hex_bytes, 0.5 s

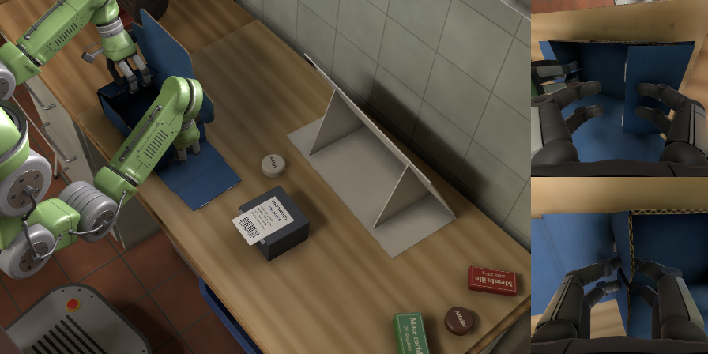R -216 1261 980, -14 97 20, -60 -24 76, 0, tips 18 -3 141, 18 12 140, -18 10 138, -18 -5 137. L -327 1181 1112, 23 93 -29, -58 37 72, 44, tips 18 30 130, 18 -31 131, -18 -30 131, -18 31 130. Base. Camera 1298, 0 82 58, 100 0 0

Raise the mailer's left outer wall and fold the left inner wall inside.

8017FA7FE800800800FFF8008008008008008008008008008008008007FF82B6C689F7FB80AA2380181980A800800800800800800800800800800800800
